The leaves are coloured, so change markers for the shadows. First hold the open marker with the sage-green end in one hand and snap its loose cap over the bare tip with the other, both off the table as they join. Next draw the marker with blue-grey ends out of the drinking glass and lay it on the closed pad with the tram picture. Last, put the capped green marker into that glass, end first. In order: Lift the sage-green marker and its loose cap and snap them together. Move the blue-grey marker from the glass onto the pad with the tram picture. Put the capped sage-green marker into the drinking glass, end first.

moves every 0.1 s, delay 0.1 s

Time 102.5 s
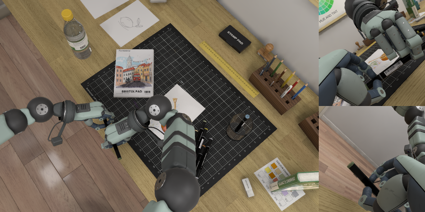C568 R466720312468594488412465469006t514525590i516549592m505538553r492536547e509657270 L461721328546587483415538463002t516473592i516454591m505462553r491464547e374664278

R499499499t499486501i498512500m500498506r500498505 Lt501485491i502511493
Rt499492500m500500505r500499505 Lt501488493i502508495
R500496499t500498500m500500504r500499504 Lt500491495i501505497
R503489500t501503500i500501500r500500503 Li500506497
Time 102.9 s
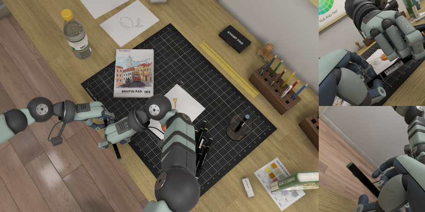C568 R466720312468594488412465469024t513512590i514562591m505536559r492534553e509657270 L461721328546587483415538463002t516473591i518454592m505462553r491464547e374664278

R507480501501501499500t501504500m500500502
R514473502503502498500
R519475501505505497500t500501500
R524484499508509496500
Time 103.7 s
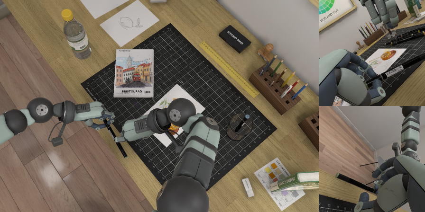C568 R482709314476597511404479481021t514516590i514563591m505536562r492534555e510638262 L461721328546587484416537461002t516472591i516453592m505462553r491464547e373664278

R529497499512513493500 L496497501501495500500
R529497498513513493500 L495497502501494500500
R529497498513512493500 L494496503501493500500
R529497498513513493500 L494496503501492500500
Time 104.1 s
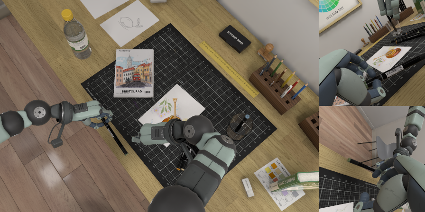C568 R496708314490594531400491496021t514516590i514563591m505536562r492534555e506626257 L459721329547587488419538456002t516472591i516453592m505462553r491464547e371661278

R528498499513513494500 L494495504501491500500
R527498499512513494500 L494496504501491500500e492495499
R527498499512512493500 L494496504501491500500
R528498499513512493500 L494496503501491500500
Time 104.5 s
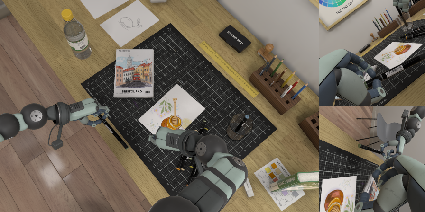C568 R508707314506587548401499514021t514516590i514563591m505536562r492534555e505621252 L457719331548588496425538446002t516472591i516453592m505462553r491464547e368657277

R528498499513513493500 L494495504501491500500
R528498500513513493500 L494495504501490501500
R528498500513513493500 L494496504501490501500
R528498500513513494500 L493496504501491500500
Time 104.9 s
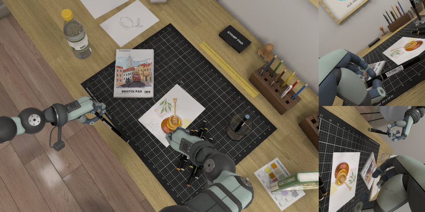C568 R521706315524576561405505532021t514516590i514563591m505536562r492534555e506618248 L455718333547588504433538437002t516472591i516453592m505462553r491464547e366654277

R528498500512513494500 L493496504501491500500
R527498500512512494500 L494496504501491500500
R528498500513513493500 L494496503501491500500
R528498500513513493500 L494495503501491500500
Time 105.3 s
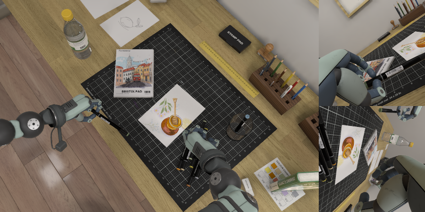C568 R534705315542562567413505549021t514516590i514563591m505536562r492534555e510619246 L452716336546588511441539429002t516472591i516453592m505462553r491464547e365651276

R528498501513513493500 L494496504501491501500
R528498501513512494500 L495496503501492501500
R529500503512512494500 L495496503502493500500
R531502508511511494500 L496497502501494500500
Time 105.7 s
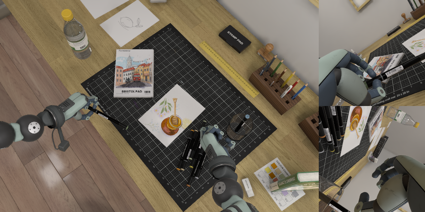C568 R547704316559544567424502565021t514516590i514563591m505536562r492534555e516623244 L450715338543588518450540423002t516472591i516453592m505462553r491464547e365648275

R529504512509509495500 L496498502500495500500
R524506513 L497498501500496500500
R515505511 L498498500
R506502506 L499498499501499500500
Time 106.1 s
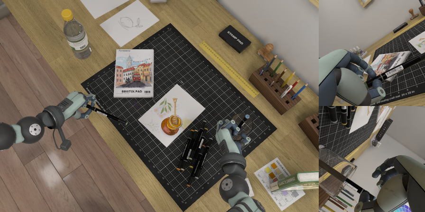C568 R559706321568534565431500573021t514516590i514563591m505536562r492534555e522630245 L449714339542588521455540420002t516472591i516453592m505462553r491464547e365647275

hold
L499499499
hold
hold
hold
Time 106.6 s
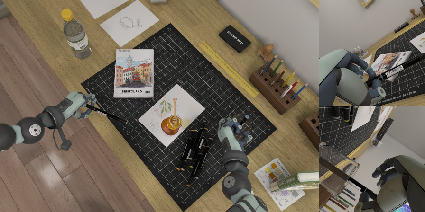C568 R560707322568534565431500573021t514516590i514563591m505536562r492534555e523632246 L449714339542588522456541420002t516472591i516453592m505462553r491464547e365647275

R499498500
hold
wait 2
R502500503t500503500i500497500
R505500507t500505500i500495500
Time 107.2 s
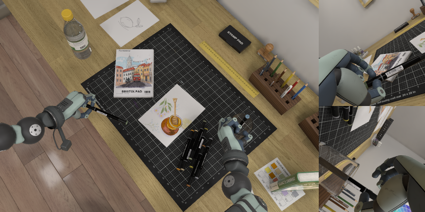C568 R560706322568534565431500573021t514516590i514563591m505536562r492534555e523632246 L449714339542588522456541420002t516472591i516453592m505462553r491464547e365647275

R507502509
R507502509i500495500
R506502508t500502500i500495500
R505502506i500495500
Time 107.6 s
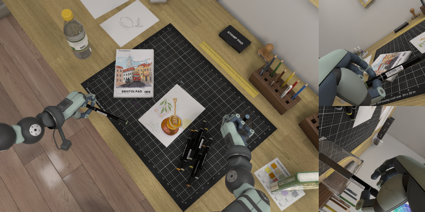C568 R562707326568534565431500573014t514520590i514558592m505536562r492534555e523634247 L449714339542588522456541420002t516472591i516453592m505462553r491464547e365647275

R503501503t501502500i501495500
Rt501503500i501495500
Rt500504500i500495500
Rt500504500i500495500
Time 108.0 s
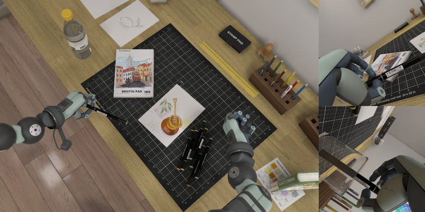C568 R564708328568534565431499573009t515523590i515552592m505536562r492534555e524636248 L449714339542588522456541420002t516472591i516453592m505462553r491464547e365647275

Rt500504500i501495500
Rt500503500i501495500 Lt500492496
R499498499499500500500t500499500i500499500
R499498499499500501500t500504498i500495497m500500499r500500499
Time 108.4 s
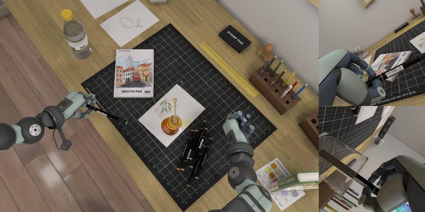C568 R564708327568534565431499573003t515526591i516547592m505536562r492534555e524636248 L449714339542588522456541420002t516472591i516453592m505462553r491464547e365647275

Rt501509495i502492494m500500497r500500497
Rt501512494i502490493
Rm500500497
Rt501512494i500488493m500500497r500500498
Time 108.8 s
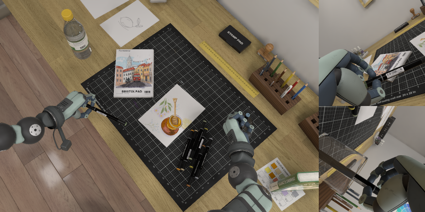C568 R564708327568536564431499573001t515527590i518546591m505536560r492534553e524636248 L449714339542588522456541420002t515472591i516453592m505462553r491464547e365647275

Rt502512494r500500498
Rm500500497r500500498
R500497499t502510495i501490494r500500498 L499501499
R501489501500502502500m500500497r500500498e500494495 L499506499
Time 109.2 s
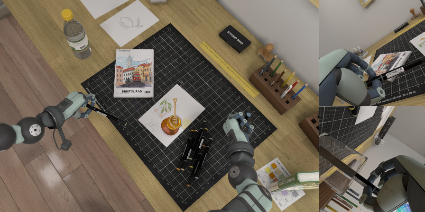C568 R564708327568536564431499573001t514527590i517546592m505536557r492534551e524636248 L449714339542588522456541420002t515472591i516453592m505462553r491464547e365647275

R502479504500504504500r500501498 L499512500
R504468507501505507500m500501498r500501498 L499515500
R505462508500506509500 L499515500
R502460510500508510500 L499515500
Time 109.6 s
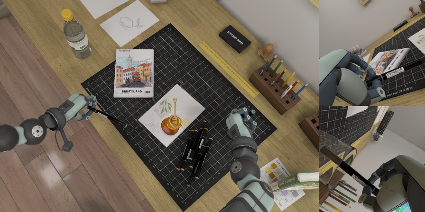C568 R565701329568539562435495576001t515527590i516546592m505537554r492535548e522631245 L449719339542588522455541420002t515472591i516453592m505462553r491464547e366650276

R496464511501509511500m500501499r500501499 L499513501
R485479513501511513500 L498510502
R476493513501512515500 L498508502
R470500515501512515500 L499508502
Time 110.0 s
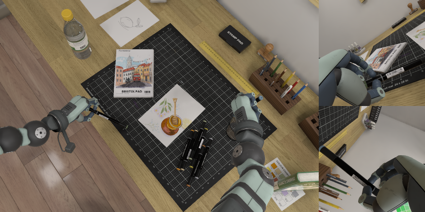C568 R564688334568550554446484583002t515527590i516546592m505538553r492536547e516622243 L449724340542588522455541420002t515472591i516453592m505462553r491464547e367654277

R469502514501511515500e488495507 L499508502
R469503514501511515500 L499507502
R469502514501512515500 L498507503
R469503514501512515500 L498507503
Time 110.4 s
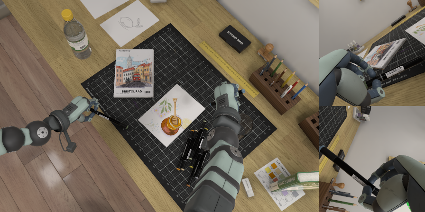C568 R552689340563564544465473590002t515527590i516546592m505538552r492536547e511619246 L449728341542588522455541420002t515472591i516453592m505462553r491464547e368657277

R469504514501512515500 L498508502
R469506514501512515500 L499507502
R469508514501511515500 L499506501
R470509514501511515500 L499503501
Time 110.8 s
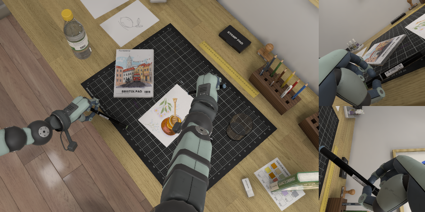C568 R539692347554576535488466593002t515527590i516546592m505538552r492536547e504619251 L448731343542588522455541420002t515472591i516453592m505462553r491464547e369660278

R470510514502512515500
R470513514502512515500
R470515514501512515500
R470516514501512516500
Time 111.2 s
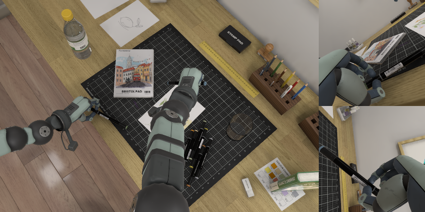C568 R526697353542586529511463592002t515527590i516546592m505538552r492536547e499623258 L448733343542588522455541420002t515472591i516453592m505462553r491464547e369661278

R469516514501511516500
R470516513501511515500
R470516514502511515500
R469517514502512515500
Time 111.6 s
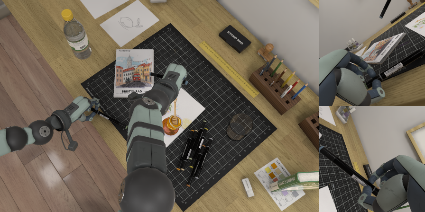C568 R513705359525594525534467588002t515527590i516546592m505538552r492536547e494629265 L448732343542588522455541420002t515472591i516453592m505462553r491464547e369661278

R469517514501512515500
R470517513501511515500
R470517513502511515500
R470517513502511515500t501511495i503489493
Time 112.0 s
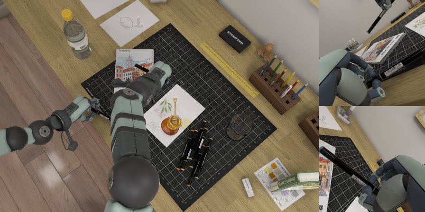C568 R500713365508597524555476580002t515527590i516546592m505538552r492536547e488638272 L448732343542588522455541420002t515472591i516453592m505462553r491464547e369661278

R469519513501511515500
R473524512501510513500
R477529510501508511500t501512494i503488492
R486530505501505507500
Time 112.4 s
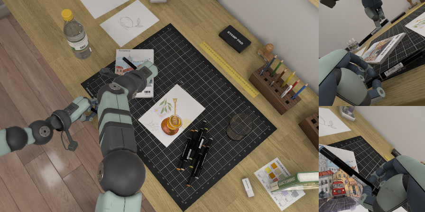C568 R488721371491596526571487570002t515527590i516546592m505538552r492536547e481649277 L448732343542588522455541420002t515472591i516453592m505462553r491464547e369661278

R495527501
R500519499
R500511498
R500504498
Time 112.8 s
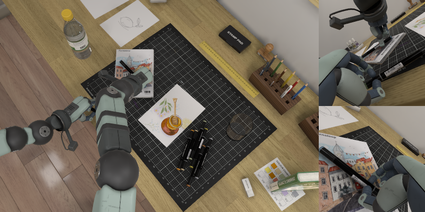C568 R485733373487595527574492566002t515527590i516546592m505538552r492536547e478659280 L448732343542588522455541420002t515472591i516453592m505462553r491464547e369661278

hold
hold
hold
hold
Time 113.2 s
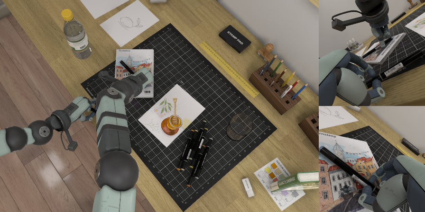C568 R485733373487595528574491566002t515527590i516545592m505538552r492536547e478660280 L448732343542588522455541420002t515472591i516453592m505462553r491464547e369661278

hold
hold
L500500500
hold
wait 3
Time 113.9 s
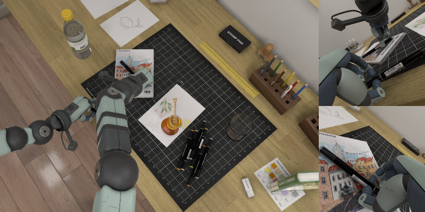C568 R485733373487595528574491566002t515527590i516545592m505538552r492536547e478660280 L448733343542588522455541420002t515472591i516453592m505462553r491464547e369661278

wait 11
Rt500511495
hold
hold
hold
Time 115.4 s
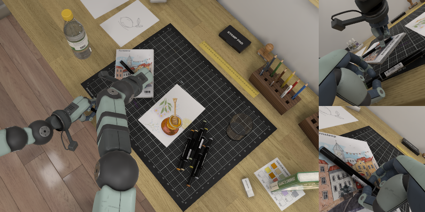C568 R485733373487595528574491566002t515527590i516545592m505538552r492536547e478660280 L448733343542588522455541420002t515472591i516453592m505462553r491464547e369661278

hold
hold
hold
hold
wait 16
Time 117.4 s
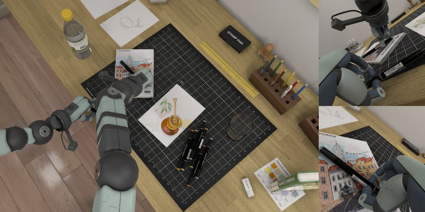C568 R485733373487595528574491566002t515527590i516545592m505538552r492536547e478660280 L448733343542588522455541420002t515472591i516453592m505462553r491464547e369661278

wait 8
R500501498t500506498i502494496
R500499498t500501500i500499500
Rt500499500i500501500
Rt500499500
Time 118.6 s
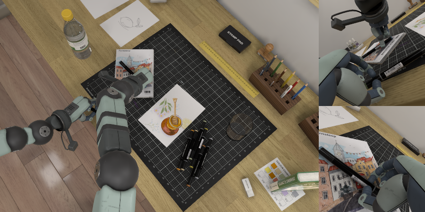C568 R485733373487595528574491566002t515527590i517546592m505538552r492536547e478660280 L448733343542588522455541420002t515472591i516453592m505462553r491464547e369661278

Rt500499500i499501500
Rt500498500i499501500
Rt500494501i499505499
Rt499490500i498513499m500499504r500499504
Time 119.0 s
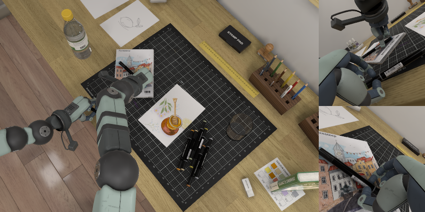C568 R485733373487595527574491566005t515525590i515547592m505538552r492536547e478660280 L448733343542588522455541420002t515472591i516453592m505462553r491464547e369661278

Rt498488500i498514499m500499505r500498505
Rt498487501i499511500r500498506
Rt497490500m500500505r500499505
R500500497t499493500m500500505
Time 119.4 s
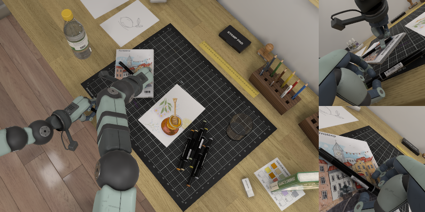C568 R485733373487595527574491566022t514514590i514561591m505537557r492534552e478659280 L448733343542588522455541420002t515472591i516453592m505462553r491464547e369661278

Rr500500502
Rt500498499m500500503r500500501
Rt500499499
Rt500500499
hold
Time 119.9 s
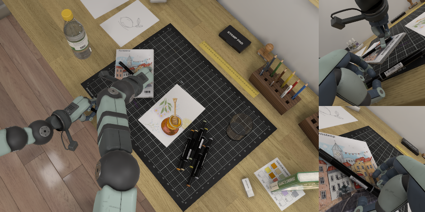C568 R485733373487595527574491566027t514510591i514563591m505537562r492534555e478659279 L448733343542588522455541420002t515472591i516453592m505462553r491464547e369661278

Rt501501499
R499495498
R500486498t501501498
R499476495500499500500t501502499
R497472489501498500500t499503500
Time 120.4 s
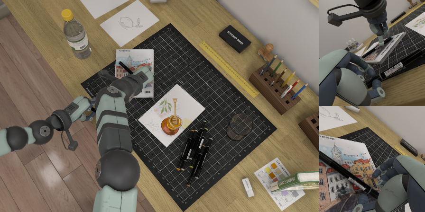C568 R485730372487595527574491567025t515512590i514563591m505537562r492534555e479657279 L448733344542588522455541420002t515472591i516453592m505462553r491464547e369661278

R493479476501495501500t499503500e525471489
R488490462502491503500
R485498453502489504500t500502500
R483501449503488504500
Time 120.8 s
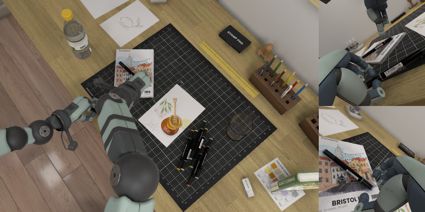C568 R481723361482594528568491573022t514515590i514563591m505537562r492534555e489644274 L448733343542588522455541420002t515472591i516453592m505462553r491464547e369661278

R481503448502487504500
R481503448502487504500
R482504450502488504500
R482505454502489504500
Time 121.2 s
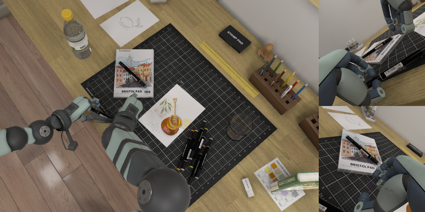C568 R473724341472592528554491584021t514516590i514563591m505537562r492534555e502635265 L448733343542588522455541420002t515472591i516453592m505462553r491464547e369661278

R485510468501492503500
R488514486
R493513497500498501500
hold
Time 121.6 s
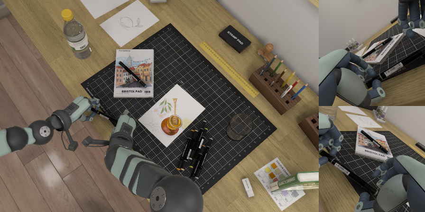C568 R468728330467590527547491588021t514516590i514563591m505537562r492534555e507635262 L448733343542588522455541420002t515472591i516453592m505462553r491464547e369661278

hold
hold
R499499499
hold
